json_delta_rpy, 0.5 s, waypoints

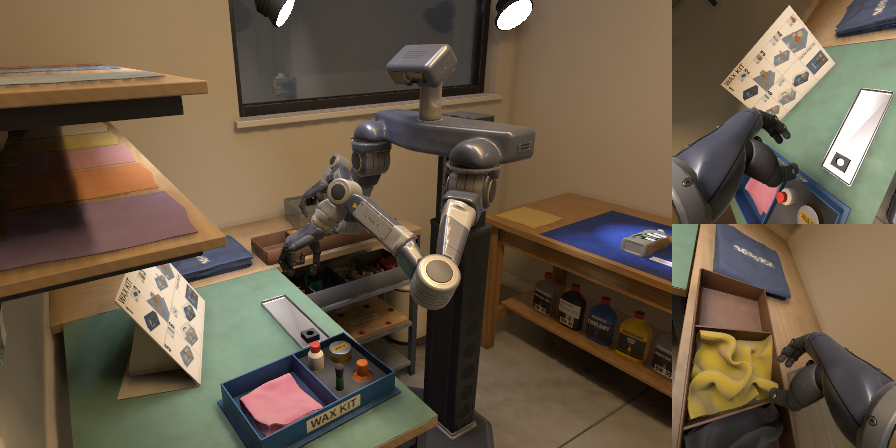R 58 -651 923, 0 0 -100, 80 -60 -1, 42, tips 15 18 124, 24 75 125, 6 75 125, -10 40 66, -21 39 60. L 459 6 1040, 0 0 -100, -85 53 0, 40, tips 15 -19 124, 24 -74 126, 7 -75 125, -10 -40 66, -21 -39 59. Base. Camera 955 988 1576, -49 -80 -35, -85 53 -3

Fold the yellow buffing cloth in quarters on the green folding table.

{"right": {"position": {"x": 1.0, "y": 5.1, "z": -80.9}, "grip": 0.36, "thumb": {"thumb_x": -0.4, "thumb_y": 2.6, "thumb_z": 0.1}, "index": {"index_x": -0.7, "index_y": -2.4, "index_z": 0.5}, "middle": {"middle_x": 0.0, "middle_y": -2.4, "middle_z": 0.5}, "ring": {"ring_x": 0.0, "ring_y": 0.0, "ring_z": -1.0}, "little": {"little_x": 0.1, "little_y": 0.0, "little_z": -0.9}}, "left": {"position": {"x": 0.0, "y": 0.1, "z": 0.0}, "thumb": {"thumb_x": 0.1, "thumb_y": 0.0, "thumb_z": 0.0}, "index": {"index_x": 0.0, "index_y": -0.1, "index_z": 0.0}, "middle": {"middle_x": 0.0, "middle_y": 0.2, "middle_z": 0.0}, "ring": {"ring_x": -0.1, "ring_y": -0.4, "ring_z": -0.3}, "little": {"little_x": 0.6, "little_y": 0.2, "little_z": -0.3}}, "base": {"forward": 0.0, "left": 0.1, "turn_left": 0.0}}
